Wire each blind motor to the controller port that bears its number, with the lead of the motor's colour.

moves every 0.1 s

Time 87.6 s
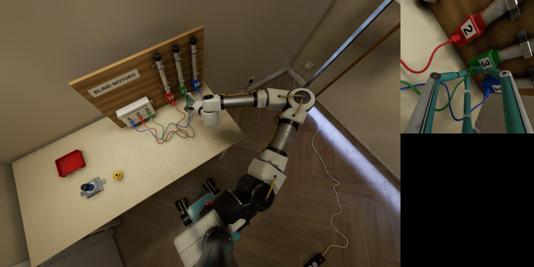C568 R481710389457557570559459569010t500494699i519511699m495502700e595637336

R499498499i496498500
R499498499t500504498i497499499m505499498
R499497500t500509497i493497498m511496496
R498497502t500509496i492496497
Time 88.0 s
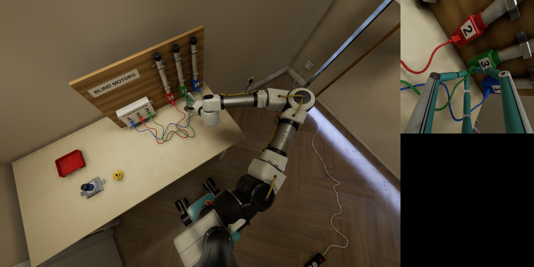C568 R481709389457557570559459569008t500495699i518510699m496502699e595636336

R498496504t500508497i490495496m511495495
R497496506t500509497i489494496m513494495
R496496507t500510496i488493496m514493494
R495495509t500511496m515493494
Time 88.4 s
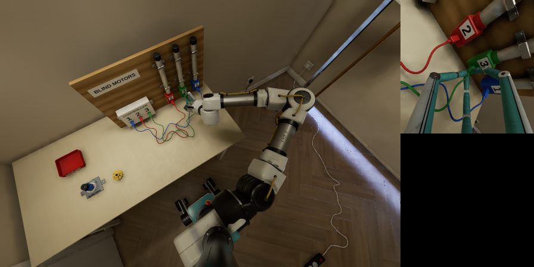C568 R480709390457558570559459570007t500494699i516509698m495500699e595636336

R495495510
R494495512501501500500
R494495512
R495496510
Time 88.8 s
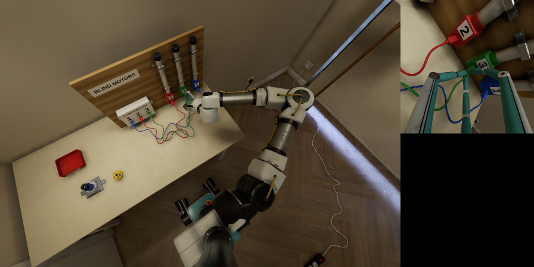C568 R480709392458558570559460570007t500493699i515508698m494499699e594636337

hold
hold
R498498502
R499500497t500508497i494497498m511499496
R499501496t500492499i503502500m495507499
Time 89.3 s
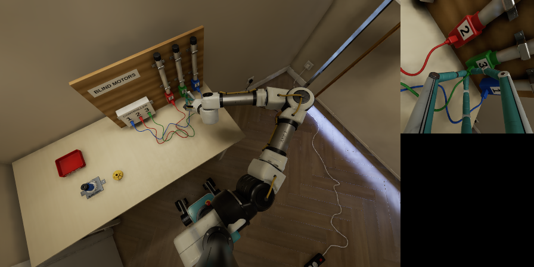C568 R480709391458558570559459569007t500493699i515509698m494500699e594636336

R500500495t500477501i512507502m480515501
R502498493t500473501i513508501m476517501
R505496489i511507501
R508488485t500494500i504503500
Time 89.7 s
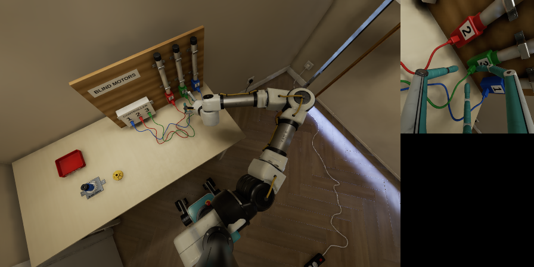C568 R481708389458557570560459569054t500466699i529517699m471517699e595637336

R511480480i501500500m499501500e518498489
R516468473
R520460466
R523457461
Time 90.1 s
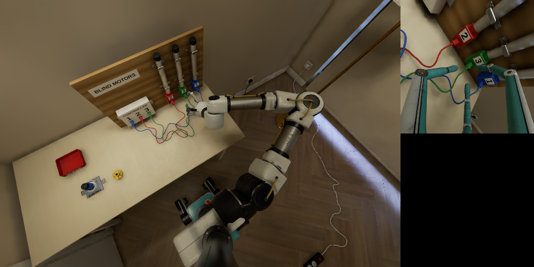C568 R486699381458557571560459569054t500466699i529517699m471517699e602637332

R523459460
R519465465
R515474473
R508484484
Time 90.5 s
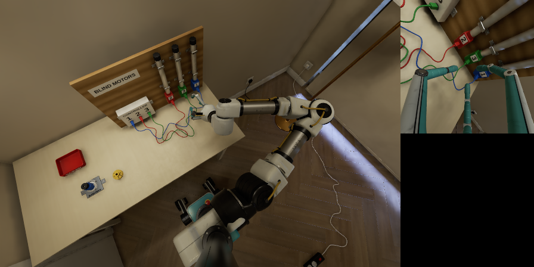C568 R492688370458557570560459569054t500466699i529517699m471517699e611639325

hold
hold
hold
hold
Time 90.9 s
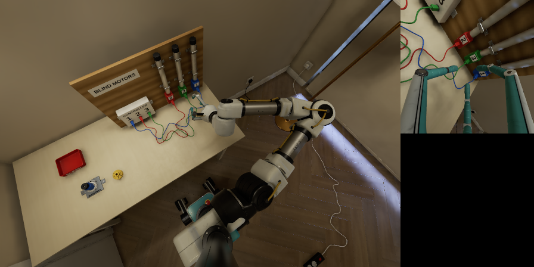C568 R493687369458557570560459569054t500466699i529517699m471517699e612639324

hold
hold
hold
hold
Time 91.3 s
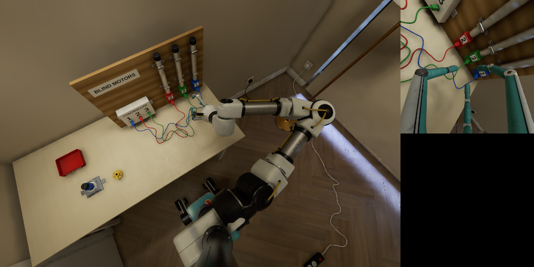C568 R493687369458557570560459569054t500466699i529517699m471517699e612639324

done
